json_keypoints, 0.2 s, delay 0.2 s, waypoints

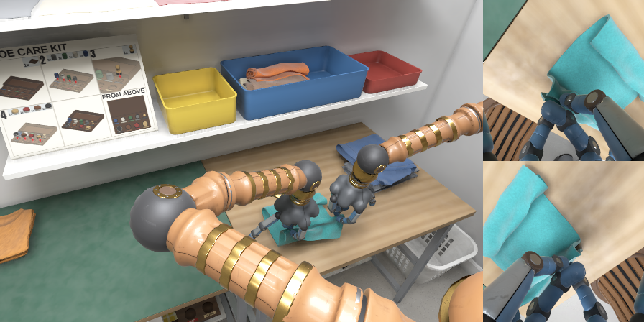R 635 -47 105, 18 5 -98, -98 2 -18, 0, tips 0 -2 173, 139 0 161, 0 17 178, 22 0 137. L 636 132 106, 18 -6 -98, 98 -2 18, 3, tips 0 5 176, 140 0 161, 0 -17 178, 23 0 138. Base. Camera 85 512 920, 72 -27 -64, -35 -94 1
{"right": {"points": [612.8, -52.5, 223.1, 644.6, -46.8, 107.1, 624.9, -46.4, 103.5], "thumb": [0.0, -1.9, 173.5], "index": [138.6, -0.2, 161.3], "middle": [0.0, 16.6, 178.3], "ring": [22.2, -0.2, 137.3]}, "left": {"points": [614.1, 138.7, 223.4, 646.9, 131.4, 107.6, 624.6, 131.9, 103.5], "thumb": [0.0, 5.3, 175.6], "index": [139.7, 0.0, 161.0], "middle": [-0.1, -17.1, 178.0], "ring": [22.8, 0.1, 137.5]}, "base": [0.0, 0.0, 0.000]}

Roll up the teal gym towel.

{"right": {"points": [636.1, -53.2, 241.3, 676.1, -47.8, 127.8, 656.6, -47.4, 122.8], "thumb": [0.0, 5.4, 168.5], "index": [139.7, -0.2, 160.3], "middle": [0.0, 3.6, 171.3], "ring": [22.1, -0.2, 137.5]}, "left": {"points": [637.1, 137.6, 241.5, 677.0, 130.4, 128.1, 657.7, 130.9, 123.0], "thumb": [0.0, -5.2, 169.1], "index": [139.8, 0.0, 161.2], "middle": [0.0, -4.4, 172.3], "ring": [22.6, 0.1, 137.8]}, "base": [0.0, -0.6, 0.000]}
